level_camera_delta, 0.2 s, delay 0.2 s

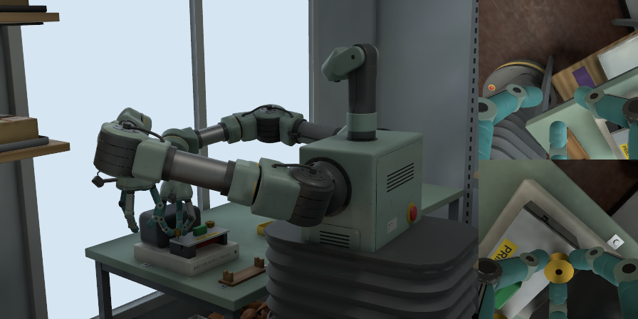R -184 547 1704, 0 100 0, -85 0 53, 23, tips 0 -19 146, 17 10 146, -17 10 146. L -257 463 1497, 0 100 0, -74 0 67, 36, tips 0 26 147, 22 -13 146, -22 -13 147. Base. Camera 658, -1 20 98, 100 3 0

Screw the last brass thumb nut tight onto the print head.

R500506500500500500485t500506498i492496496m508495496 L500500500500500500499t500500500i500500500m500500500 B500500500
